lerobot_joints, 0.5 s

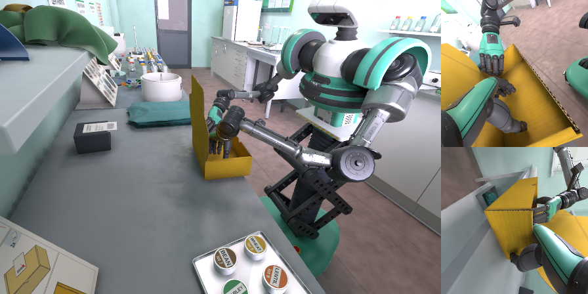R joints 13 39 -21 116 56 -47 -76, 512 -132 810, 70 1 -72, 2 100 4, 5, tips 12 40 122, 20 59 125, 4 60 125, -12 60 121, -28 60 109. L joints 46 23 -39 91 70 -83 -52, 488 34 811, 2 0 -100, 4 100 0, 74, tips 14 -4 125, 21 -91 126, 4 -94 126, -12 -94 122, -28 -93 108. Torso joints 224. Base. Camera 733 661 1244, -31 -81 -50, -95 32 7
{"right_j1.pos": 13.3, "right_j2.pos": 39.2, "right_j3.pos": -20.7, "right_j4.pos": 115.9, "right_j5.pos": 55.9, "right_j6.pos": -47.4, "right_j7.pos": -76.0, "right_grip.pos": 5, "right_thumb_x.pos": 12.0, "right_thumb_y.pos": 39.8, "right_thumb_z.pos": 121.8, "right_index_x.pos": 20.4, "right_index_y.pos": 59.0, "right_index_z.pos": 124.5, "right_middle_x.pos": 4.2, "right_middle_y.pos": 59.7, "right_middle_z.pos": 124.8, "right_ring_x.pos": -12.3, "right_ring_y.pos": 60.0, "right_ring_z.pos": 121.2, "right_little_x.pos": -27.7, "right_little_y.pos": 60.4, "right_little_z.pos": 109.3, "left_j1.pos": 45.9, "left_j2.pos": 23.1, "left_j3.pos": -39.2, "left_j4.pos": 90.7, "left_j5.pos": 69.7, "left_j6.pos": -83.0, "left_j7.pos": -52.3, "left_grip.pos": 77, "left_thumb_x.pos": 14.3, "left_thumb_y.pos": -3.7, "left_thumb_z.pos": 125.0, "left_index_x.pos": 20.6, "left_index_y.pos": -91.4, "left_index_z.pos": 126.0, "left_middle_x.pos": 4.0, "left_middle_y.pos": -93.7, "left_middle_z.pos": 125.5, "left_ring_x.pos": -12.2, "left_ring_y.pos": -93.9, "left_ring_z.pos": 122.1, "left_little_x.pos": -27.7, "left_little_y.pos": -93.3, "left_little_z.pos": 107.7, "t1.pos": 223.8, "forward.pos": 0.0, "left.pos": 0.0, "turn_left.pos": 0.0}

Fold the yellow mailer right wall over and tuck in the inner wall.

{"right_j1.pos": 13.0, "right_j2.pos": 39.2, "right_j3.pos": -20.9, "right_j4.pos": 115.3, "right_j5.pos": 55.8, "right_j6.pos": -47.0, "right_j7.pos": -76.5, "right_grip.pos": 0, "right_thumb_x.pos": 16.5, "right_thumb_y.pos": 51.4, "right_thumb_z.pos": 117.9, "right_index_x.pos": 20.3, "right_index_y.pos": 51.3, "right_index_z.pos": 122.0, "right_middle_x.pos": 4.6, "right_middle_y.pos": 54.6, "right_middle_z.pos": 122.7, "right_ring_x.pos": -12.2, "right_ring_y.pos": 58.5, "right_ring_z.pos": 120.8, "right_little_x.pos": -26.9, "right_little_y.pos": 58.7, "right_little_z.pos": 108.7, "left_j1.pos": 46.6, "left_j2.pos": 25.2, "left_j3.pos": -36.4, "left_j4.pos": 95.1, "left_j5.pos": 70.7, "left_j6.pos": -85.0, "left_j7.pos": -46.4, "left_grip.pos": 81, "left_thumb_x.pos": 14.6, "left_thumb_y.pos": -0.6, "left_thumb_z.pos": 124.8, "left_index_x.pos": 21.5, "left_index_y.pos": -93.6, "left_index_z.pos": 125.5, "left_middle_x.pos": 4.1, "left_middle_y.pos": -93.6, "left_middle_z.pos": 125.7, "left_ring_x.pos": -12.2, "left_ring_y.pos": -94.1, "left_ring_z.pos": 122.0, "left_little_x.pos": -27.1, "left_little_y.pos": -94.2, "left_little_z.pos": 107.2, "t1.pos": 224.2, "forward.pos": -0.1, "left.pos": 0.1, "turn_left.pos": 0.0}
